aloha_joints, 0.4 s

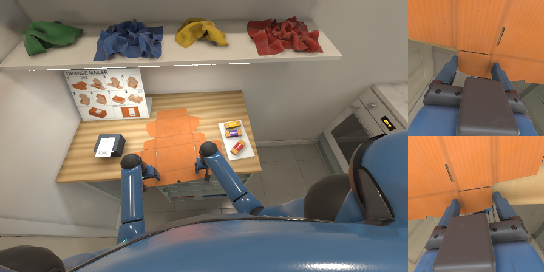R joints -20 -3 98 2 -94 23, 398 -87 14, 0 5 -100, -3 -100 -5, 81. L joints 0 -4 100 3 -96 -2, 408 203 13, 0 -5 -100, -4 -100 5, 80. Torso joints 823. Base. Camera 96 -15 854, 52 -11 -85, -21 -98 0
[0.000, -0.076, 1.741, 0.054, -1.668, -0.034, 0.85, -0.357, -0.048, 1.717, 0.042, -1.649, 0.395, 0.86, 0.823, 0.000, 0.000, 0.000]

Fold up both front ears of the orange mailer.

[-0.062, -0.078, 1.751, -0.009, -1.673, 0.024, 0.85, -0.413, -0.017, 1.684, -0.008, -1.679, 0.445, 0.85, 0.823, 0.000, 0.000, 0.000]
